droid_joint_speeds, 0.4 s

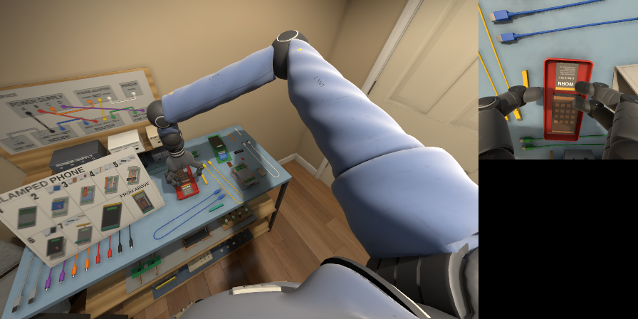R joints 101 10 -110 106 -70 5 82, 660 102 72, 1 0 -100, -22 98 0, 51, tips 0 -37 160, 15 36 162, -15 36 162. Torso joints 677. Base. Head -15 45. Camera 136 -22 695, 68 -18 -71, -25 -97 0

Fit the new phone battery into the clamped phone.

[0.06, 0.24, -0.11, -0.17, 0.04, 0.10, -0.32, 0.67, 0.000, 0.000, 0.000, 0.000, 0.000, 0.000, 0.000, 0.000, 0.000, 0.001, 0.000, 0.000, 0.000, 0.00, 0.00]
